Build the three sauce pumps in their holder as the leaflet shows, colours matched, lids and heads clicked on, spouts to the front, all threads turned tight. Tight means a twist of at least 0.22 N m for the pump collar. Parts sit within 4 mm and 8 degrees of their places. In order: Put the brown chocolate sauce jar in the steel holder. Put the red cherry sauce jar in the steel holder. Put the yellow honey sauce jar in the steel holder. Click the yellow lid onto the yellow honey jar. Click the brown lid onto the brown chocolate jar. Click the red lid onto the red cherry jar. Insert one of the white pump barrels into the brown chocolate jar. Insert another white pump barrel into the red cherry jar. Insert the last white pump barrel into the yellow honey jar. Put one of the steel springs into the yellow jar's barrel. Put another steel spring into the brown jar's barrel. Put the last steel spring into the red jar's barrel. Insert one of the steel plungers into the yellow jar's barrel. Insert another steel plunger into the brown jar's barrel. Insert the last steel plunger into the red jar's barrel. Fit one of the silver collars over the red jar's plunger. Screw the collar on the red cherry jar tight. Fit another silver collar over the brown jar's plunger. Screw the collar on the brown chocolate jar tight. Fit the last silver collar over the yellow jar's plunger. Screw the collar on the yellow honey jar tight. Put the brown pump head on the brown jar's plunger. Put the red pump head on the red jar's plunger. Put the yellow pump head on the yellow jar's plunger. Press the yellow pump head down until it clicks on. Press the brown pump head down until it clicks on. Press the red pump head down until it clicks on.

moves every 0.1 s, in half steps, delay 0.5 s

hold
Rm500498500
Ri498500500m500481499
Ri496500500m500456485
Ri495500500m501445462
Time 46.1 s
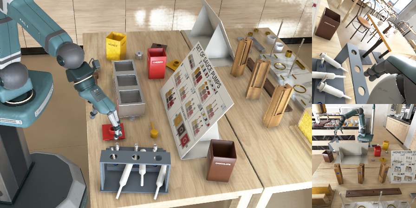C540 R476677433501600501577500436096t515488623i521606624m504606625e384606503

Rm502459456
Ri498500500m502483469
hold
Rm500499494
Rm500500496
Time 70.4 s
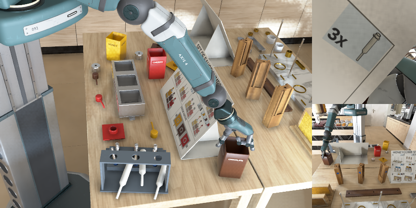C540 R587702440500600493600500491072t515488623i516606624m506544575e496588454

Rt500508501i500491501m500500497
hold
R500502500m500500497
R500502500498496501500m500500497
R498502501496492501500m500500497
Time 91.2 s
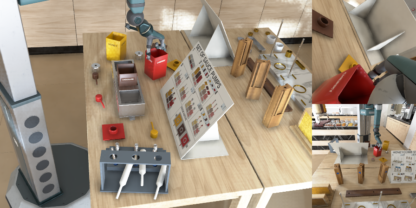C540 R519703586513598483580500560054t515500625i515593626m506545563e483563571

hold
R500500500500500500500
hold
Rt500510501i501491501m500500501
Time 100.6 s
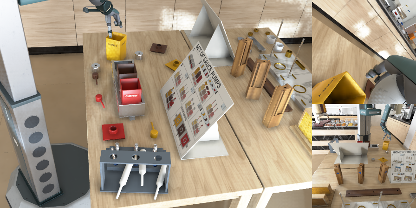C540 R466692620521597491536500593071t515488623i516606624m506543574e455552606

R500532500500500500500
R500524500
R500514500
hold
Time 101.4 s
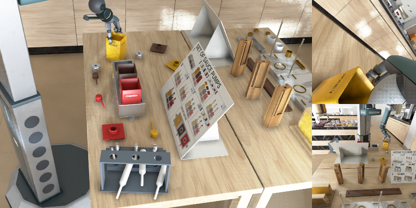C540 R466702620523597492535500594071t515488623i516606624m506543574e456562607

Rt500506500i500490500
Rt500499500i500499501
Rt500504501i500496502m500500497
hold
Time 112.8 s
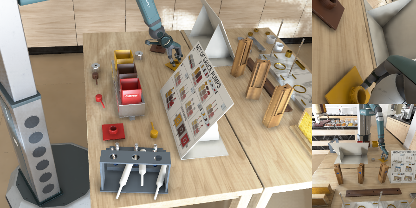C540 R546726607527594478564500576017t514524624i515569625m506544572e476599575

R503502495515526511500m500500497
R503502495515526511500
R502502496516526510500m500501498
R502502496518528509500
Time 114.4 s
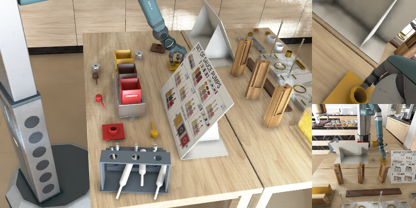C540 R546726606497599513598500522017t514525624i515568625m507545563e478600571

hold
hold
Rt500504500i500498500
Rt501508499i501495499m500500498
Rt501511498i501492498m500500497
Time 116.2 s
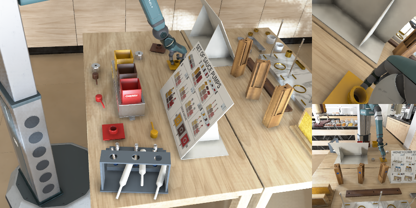C540 R546724606497599514598500521016t514525624i515568625m507544565e478598571

R417442463498498501500
R414448463
R414452463
R412454461498500501500
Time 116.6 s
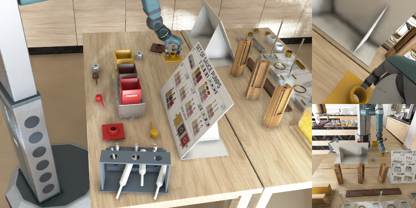C540 R537710602498599514598499521016t514525624i515568625m507545563e482578573

R410456461
R410458461
R408462460
R408466460
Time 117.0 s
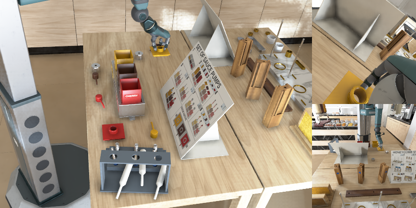C540 R520698594498599513598499522016t514525624i515568625m507545563e482561572

R408478460498500501500
R412492461
R429510468
R455528481
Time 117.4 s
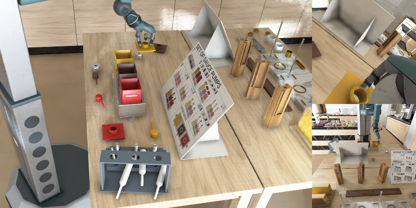C540 R502689586498599513598499522016t514525624i515568625m507545563e480550571

R478530492
R493518498
hold
hold
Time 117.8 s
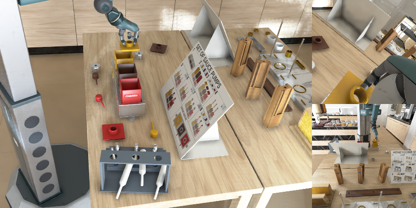C540 R483685577498599512598500521016t514525624i515568625m507545563e480548570

hold
R500510500
R500520500502500499500
R500522500
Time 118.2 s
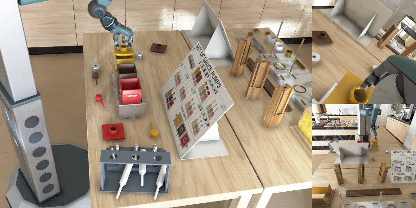C540 R479690576498599512598500521016t514525624i515568625m507545563e482555571

R500518500
R500514500t502509498
R500514500
R499512498
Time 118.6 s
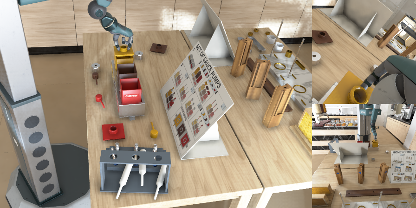C540 R479691576498599512598500521016t514525624i515568625m507545563e482556571

R499514498
hold
R500512500500500500500
hold
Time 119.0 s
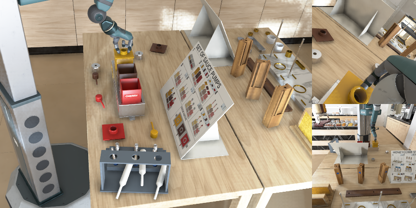C540 R479694576498599512598499521016t514525624i515568625m507545563e482560571

hold
R500506500t501505499i501495499
R500500500t499500500i499500500
R498498501t500498500i500502500
Rt500496500i500504500
Rt501492500i501508500m500499503
Rt501494501i500507500m500499507
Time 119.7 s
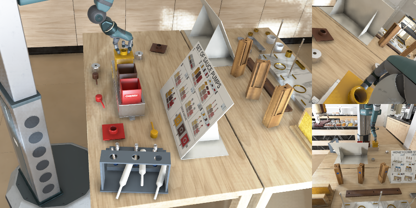C540 R479695576498599512598499521016t514525624i515568625m507545563e483561571

Ri500504500m500498507
R500492500m500500506
R501470502m499500505
R506452508499496498500t501496500i500503500
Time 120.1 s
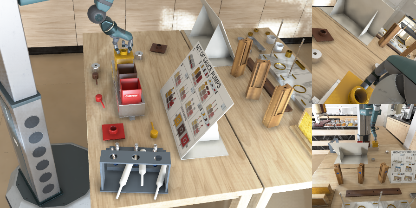C540 R479695576498599512598499521021t514522624i515572626m507545563e483561571

R518452527496488498500
R530466551492478496500m500500501
R541488573490470495500t500499500
R547508586488464492500
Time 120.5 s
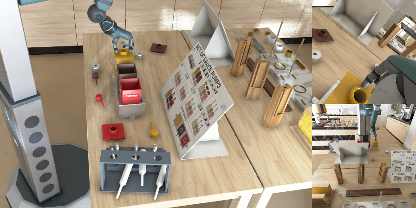C540 R479693576498599512598499521028t515517625i515577626m507543571e482560571

R552520592488464492500
R551528595488464492500
R553534597489466491500
R553538597488466489500
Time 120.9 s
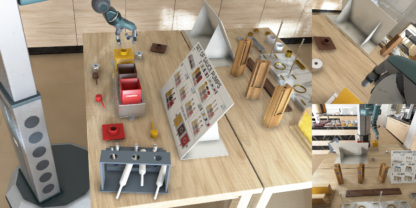C540 R484685582499600508595498532033t515513625i515580626m506543574e479549574

R551540595488468489500
R550542594488468489500
R550544594490470488500
R549546595491472489500
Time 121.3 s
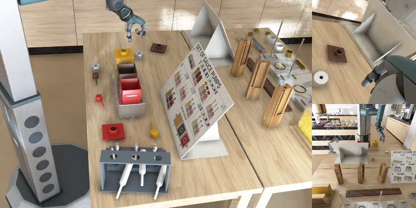C540 R495690601504600500583497555034t515513625i515580626m506543574e474549583

R550548594491472489500
R549550592490474488500
R547554586491474489500
R542554577491478489500
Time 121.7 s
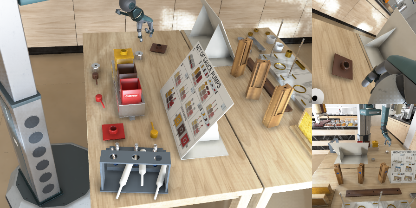C540 R506698620512599493568497573034t515513625i515580626m506543574e472558590

R531550558495484491500
R518542537498490494500
R507524515
R501508504
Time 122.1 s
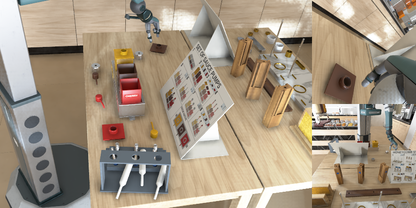C540 R518710641522597488550499586034t515513625i515580626m506543574e468578596

hold
hold
R500518500
R502536499
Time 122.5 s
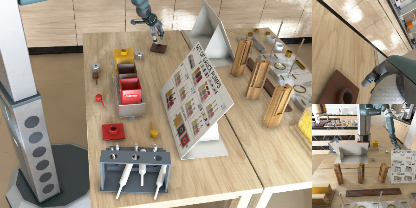C540 R523718649527595486543501590034t515513625i515580626m506543574e465591596

R500542497
R500532500
R500518500
hold
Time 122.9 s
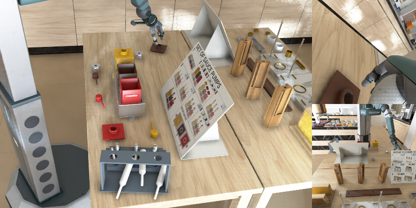C540 R523718650528595487543500590034t515513625i515580626m506543574e464593596

hold
Rt500512500i500488500
hold
Rt500512500i500487500
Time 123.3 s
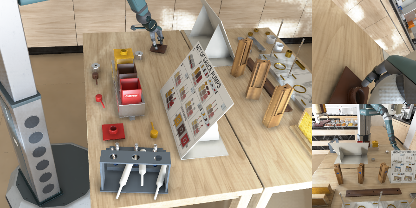C540 R523726649527595487543500590034t515513625i515580626m506543574e462602594

Rt500505500i500494500
Rt500501499i500497499
Rt501505498i501494498m500500499
Rt501509498i501490498m500500497
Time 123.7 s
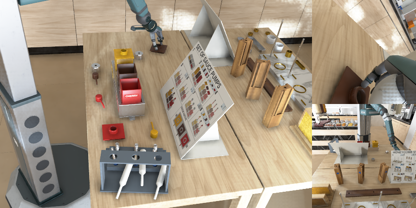C540 R523726649527595487543500590026t515518625i515575626m506543574e462603594

Rt501511498i501489498
R500500500501504502500m500500497
R502502499504508507500t501512497i501489497m500500497
R503500500506516510500m500500497
R504500499507520515500t502511498m500500497
R504500499509522516500
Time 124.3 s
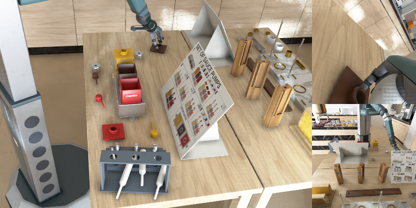C540 R523726649528595487543500590018t515523624i515568625m506543573e462603594

R503500497510522515500t501511498m500500497
R503500497512524514500
R503500497512524514500m500500497
R503502497512524514500
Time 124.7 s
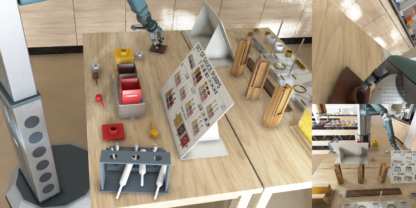C540 R523726649523597488548499588017t515524624i515568625m506544569e462603593

R503502497510524512500
R502500496512524511500m500501499
R502500496512524511500
R503502497513524510500
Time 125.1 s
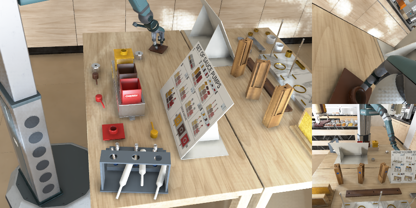C540 R523726649511599492562500579017t514523624i515567625m506544566e462604593

R503502497513524510500
R500500497512522508500
R500500497511518507500
R502500499507512505500t501506499i501495499
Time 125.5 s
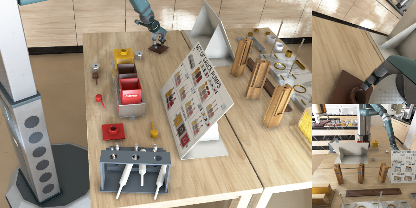C540 R523726649501600499574500567017t514523624i515567625m506544564e463604592

Rt500499500i500500501
Rt500498500i500502500
Rt500497500i500503500
hold
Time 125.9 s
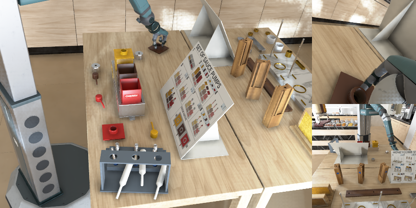C540 R524726649495599509584500554017t514524624i515567625m506545563e463604591

hold
hold
Rt500501500i500501500m500500501
Rt501506500i500494500m500499511
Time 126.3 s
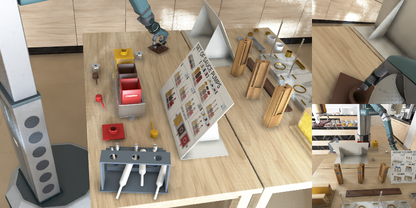C540 R524726649493599512587500549020t514522624i515569626m506545563e464604591

hold
Rt501502500
Rt501504499i501496499
Rt501506499i501494498m500500497
Rt501505499i501496499
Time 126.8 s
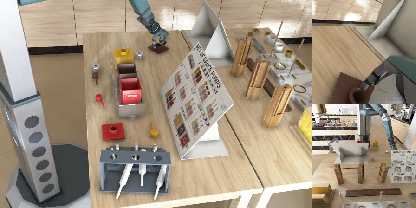C540 R524726649493599512587500549022t514521624i515571626m506544564e464604591

Rt501507499i501494499m500500497
Rm500500497
Rm500500497
hold
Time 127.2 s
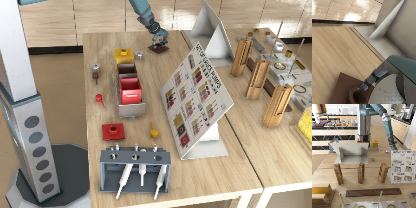C540 R524726649493599512587500549018t514523624i515568626m506543574e464604591

hold
R499486498
R499468496
R501444483500502500500m500501499
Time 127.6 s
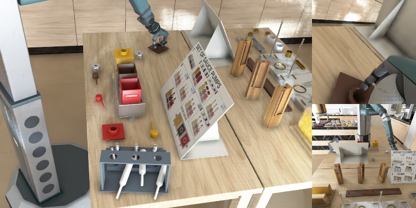C540 R524726649493599512587500549017t515523624i515568626m506543569e464604591

R500432463500504500500
R497428437500508500500i501493498
R497436416500512500500t501508499i501492498m500500499
R497446403498514501500t501509498i501491498m500500498
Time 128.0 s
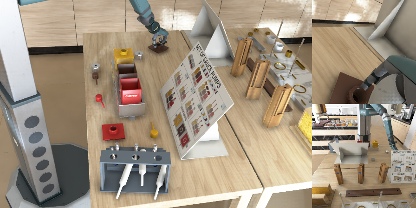C540 R524724649493599512587500549017t515523624i515568626m507543568e464603591

R497456398498514501500t501511498i501490498m500500497
R496462393498516501500
R495466392498516501500t501511498i501489497m500501498
R492468391498516501500
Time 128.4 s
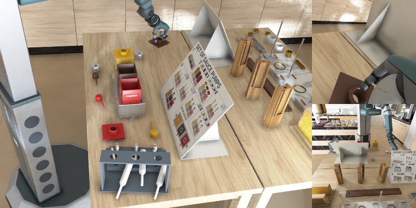C540 R523710637495599513590499544017t515523624i515567625m507544567e472579591

R485468392498518501500
R478468393498518501500
R472468395498516501500
R466468398497516500500
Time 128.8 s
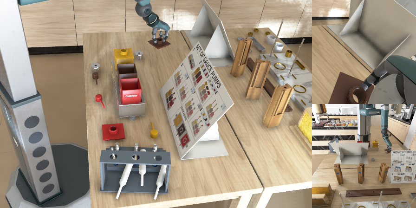C540 R522702619496599513594499535017t515524624i515567626m507544564e476568586

R459468401500518500500
R450468403500518500500
R445468407498516501500
R441470408498516501500
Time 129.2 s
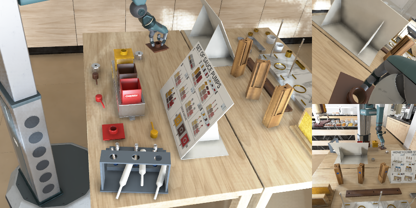C540 R519695597497599513597500524017t515524624i515567625m507545563e480558576

R437472412498518501500
R432476413500520500500
R433482415500520500500
R435500416498522501500
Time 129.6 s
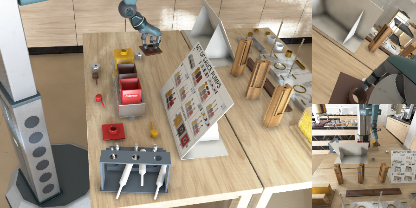C540 R510688578499599513599499512017t515524624i515567625m507545563e482550565

R441516424498520501500
R458532447498516501500
R477540470
R493530488t500512497
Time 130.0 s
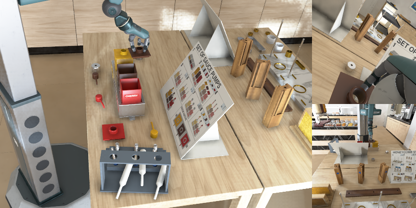C540 R496683560501599513600499498017t515524624i515567625m507545563e484545554

R499512496
R499500498500500500500
hold
R500500500
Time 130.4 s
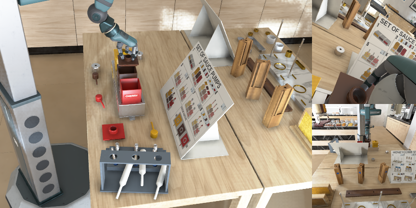C540 R486687547502599512599500486017t515524624i515567625m507545563e487551543

R500510497497498500500
R502516496496496498500
R502520496497496500500
R502520499
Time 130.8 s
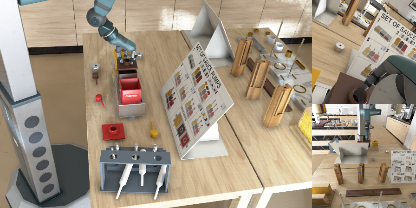C540 R485689546502599512599500485017t514524624i515567625m507545563e488555541

R500516500
R500514500
R500512500
R500512500
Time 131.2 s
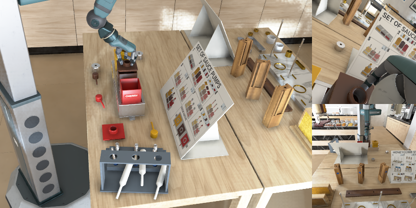C540 R486692546502599510599499487017t514524624i515567625m507545563e488557541

R500514500
R500512500t502511498
hold
hold
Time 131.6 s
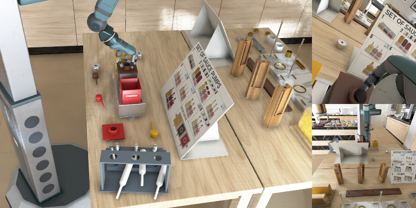C540 R486694546502599510599499487017t514524624i515567625m507545563e488561541

R500504500t501506499i501494499
R500498500t499500500i500500501
Rt500498500i500502500
R500498500t500496500i500504500
Rt501493500i500509499m500500502
Rm500498506
Rt501497500m500498507
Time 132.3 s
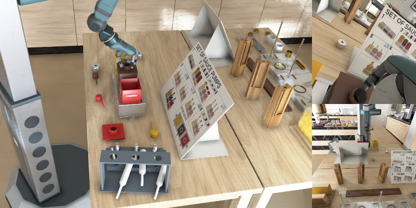C540 R486695546502599510599499487017t514524624i515567625m507545563e488561541

R500492500m500499507
R500476500m500500505
R499460496500500500500t501497500i501503500
R497454481500506500500m500500502
